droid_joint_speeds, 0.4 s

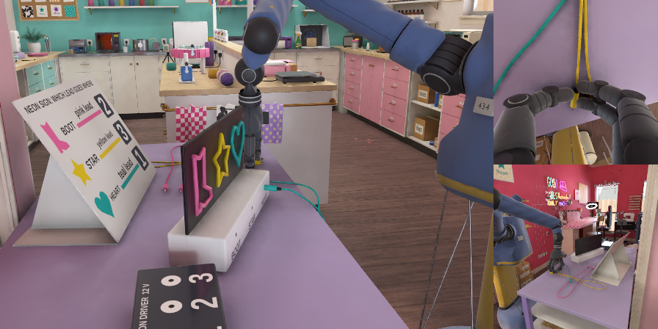R joints 137 47 -142 120 -74 19 -89, 623 -414 5, -9 -16 -98, -51 -84 18, 3, tips 0 -14 158, 15 10 160, -15 12 160. Torso joints 503. Base. Camera 1203 697 391, -43 -85 -30, -89 46 -1

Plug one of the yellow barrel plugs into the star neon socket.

[0.00, 0.00, 0.00, 0.00, 0.00, 0.00, 0.00, 1.00, 0.000, 0.007, -0.004, 0.000, -0.005, -0.003, 0.000, -0.006, -0.001, 0.000, 0.000, 0.000, 0.000]
